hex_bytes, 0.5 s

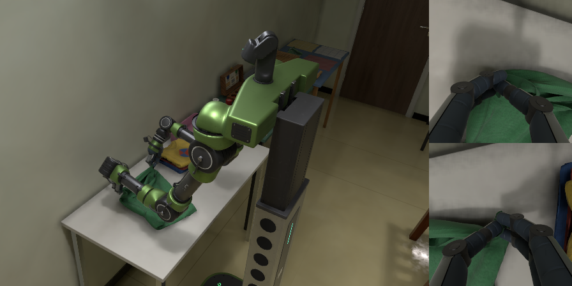R -231 1254 1655, -17 98 4, 56 6 83, 0, tips 0 -6 146, 12 4 147, -12 4 147. L -354 1252 1445, -8 98 21, 39 -16 91, 0, tips 0 -2 143, 12 0 147, -12 -12 145. Base. Camera 1328, 4 55 83, 100 -8 0

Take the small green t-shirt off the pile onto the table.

82D83D9447EA7B8804FFF80080080080080080080080080081E80694D8097A87F7FFF800800800800800800800800800800800800
